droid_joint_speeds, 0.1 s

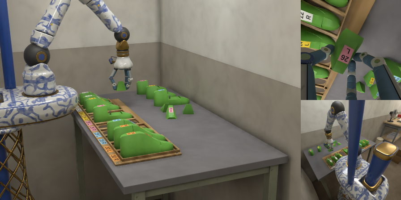R joints -15 25 -10 117 6 38 5, 464 42 960, 1 -1 -100, 100 -9 1, 32, tips 0 -46 148, 9 9 146, -10 8 147. Torso joints 590. Base. Camera -111 -1886 1456, 33 90 -27, 94 -35 -2

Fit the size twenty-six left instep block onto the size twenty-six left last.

[0.13, -0.28, -0.48, 0.52, 0.18, -0.22, 0.84, 0.88, 0.000, 0.000, 0.000, 0.000, 0.000, 0.000, 0.000, 0.000, 0.000, 0.000, 0.000, 0.000, 0.00]
